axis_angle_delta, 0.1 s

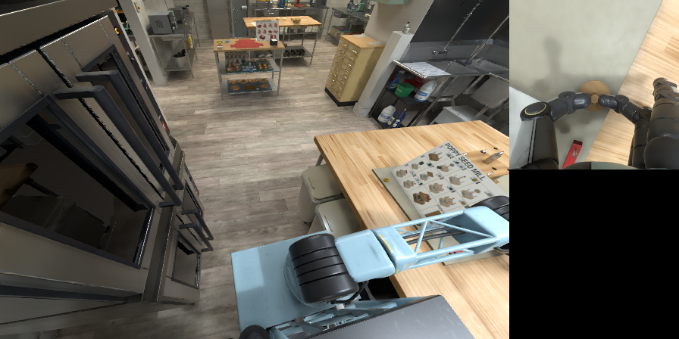R -7 -990 931, 2 -21 -98, -97 -26 4, 10, tips 0 -17 157, 30 107 170, 0 17 159, -30 103 173. Base. Camera 15 185 1791, 62 -14 -77, -22 -98 0

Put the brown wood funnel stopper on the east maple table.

position: -0.1 0.0 1.0; rotation: -0.41 0.86 0.31 0.1; gripper: 0.0; thumb: 0.0 0.3 -0.1; index: 0.0 -0.4 0.2; middle: 0.0 -0.4 -0.1; ring: 0.0 0.5 -0.3
base: 0.0 0.0 0.0
